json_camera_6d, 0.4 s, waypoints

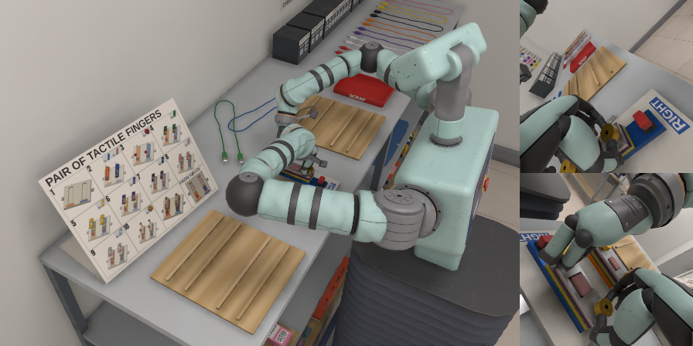R 70 -33 1429, -1 73 68, -28 65 -70, 9, tips 13 23 91, 15 53 91, 5 37 57. L 142 -6 1401, -2 75 66, -39 61 -69, 9, tips 14 -24 91, 15 -54 92, 5 -37 56. Base. Camera 1847, 1 -74 -68
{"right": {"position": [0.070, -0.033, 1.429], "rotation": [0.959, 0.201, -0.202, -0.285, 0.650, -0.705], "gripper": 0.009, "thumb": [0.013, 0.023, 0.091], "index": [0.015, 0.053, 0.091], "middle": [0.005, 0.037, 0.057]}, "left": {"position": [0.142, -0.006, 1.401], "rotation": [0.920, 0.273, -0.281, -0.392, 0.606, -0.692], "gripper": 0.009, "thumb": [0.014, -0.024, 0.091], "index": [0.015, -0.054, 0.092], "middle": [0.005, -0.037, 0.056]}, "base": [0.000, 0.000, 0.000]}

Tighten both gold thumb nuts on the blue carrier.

{"right": {"position": [0.071, -0.033, 1.429], "rotation": [0.651, 0.522, -0.551, -0.759, 0.434, -0.485], "gripper": 0.000, "thumb": [0.016, 0.041, 0.082], "index": [0.018, 0.037, 0.081], "middle": [0.005, 0.037, 0.053]}, "left": {"position": [0.144, -0.007, 1.402], "rotation": [0.559, 0.566, -0.606, -0.829, 0.372, -0.417], "gripper": 0.000, "thumb": [0.016, -0.042, 0.082], "index": [0.019, -0.036, 0.082], "middle": [0.005, -0.037, 0.055]}, "base": [0.000, 0.000, 0.000]}
